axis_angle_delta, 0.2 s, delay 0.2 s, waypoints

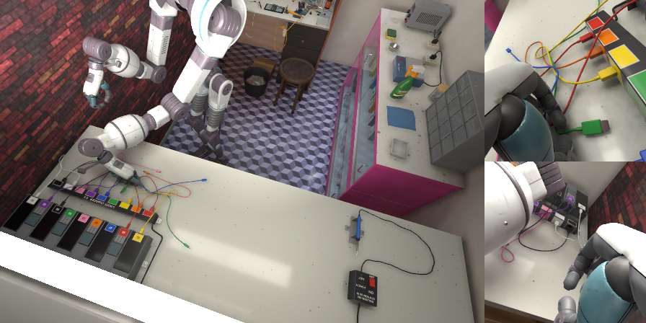R 548 -54 199, 0 -1 -100, 94 34 0, 2, tips 24 42 133, 27 75 135, 9 54 93. L 679 280 -1, 9 7 -99, 59 -81 0, 3, tips 25 -41 133, 26 -75 136, 8 -54 93. Base. Camera 647 985 1102, -37 -34 -86, -73 68 5

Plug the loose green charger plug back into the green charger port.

right position: 0.0 0.0 0.0; rotation: 0.36 -0.15 -0.92 0.6; gripper: 0.2; thumb: 0.0 -0.1 0.0; index: 0.0 -0.1 -0.1; middle: -0.1 0.0 0.0
left position: 0.5 0.4 1.3; gripper: 1.1; thumb: -0.1 0.6 0.0; index: -0.1 -0.7 -0.1; middle: 0.0 0.0 0.0
base: 0.0 0.0 0.0
